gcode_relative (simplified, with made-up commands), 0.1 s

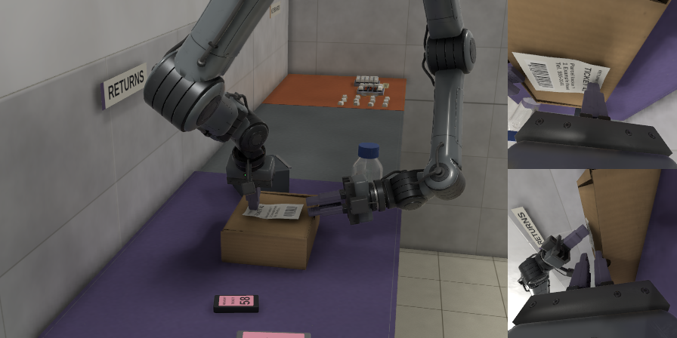R 187 -108 89, 87 46 -17, -17 -5 -98, 13. L 312 -75 87, 13 -39 -91, 96 27 2, 0. Base. Camera -318 1109 640, 44 -83 -33, -88 -47 0

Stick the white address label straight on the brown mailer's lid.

T1 G91 G1 X-8.8 Y-5.1 Z6.1 A0.0 B0.0 C0.0 S50.4
T2 G91 G1 X-1.7 Y-0.5 Z3.5 A0.0 B0.0 C0.0 S0.2
